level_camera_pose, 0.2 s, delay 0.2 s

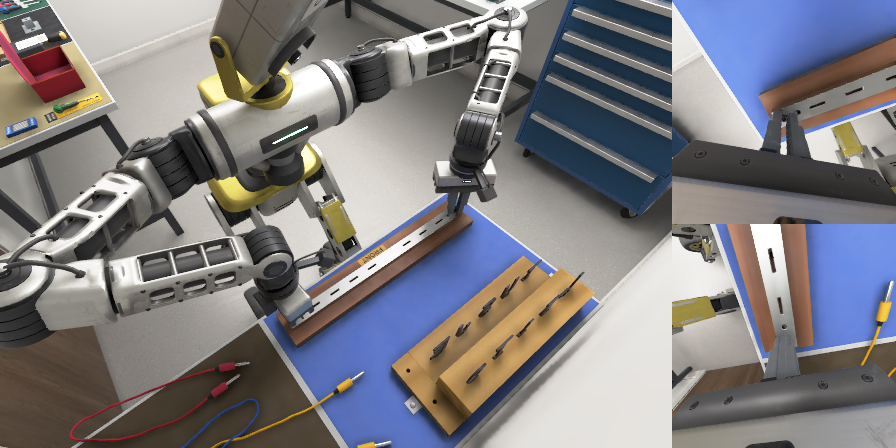R -129 659 295, 1 100 -1, 62 -1 -78, 0. L 215 661 536, 1 100 -1, -100 1 1, 9. Base. Camera 1439, -6 79 60, 100 7 0
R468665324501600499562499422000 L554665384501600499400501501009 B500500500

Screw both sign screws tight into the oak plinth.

R467666324500600499563500422016 L554666384500600500400500500000
